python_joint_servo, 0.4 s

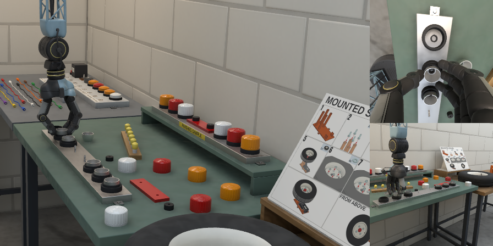R joints -34 77 -1 103 42 -4 7, 535 295 909, 9 -2 -100, 96 -25 9, 36, tips 0 -28 176, 30 24 177, 0 31 179, -30 22 177. Torso joints 936. Camera -478 -1518 1448, 64 73 -24, 76 -65 5
arm.servo_j([-0.599, 1.345, -0.014, 1.791, 0.732, -0.075, 0.121])
arm.gripper.move(0.036)
arm.move_thumb(0.000, -0.028, 0.176)
arm.move_index(0.030, 0.024, 0.177)
arm.move_middle(0.000, 0.031, 0.179)
arm.move_ring(-0.030, 0.022, 0.177)
torso.move(0.936)

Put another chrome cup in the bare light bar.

arm.servo_j([-0.602, 1.347, -0.017, 1.788, 0.742, -0.073, 0.130])
arm.gripper.move(0.038)
arm.move_thumb(0.000, -0.030, 0.176)
arm.move_middle(0.000, 0.032, 0.179)
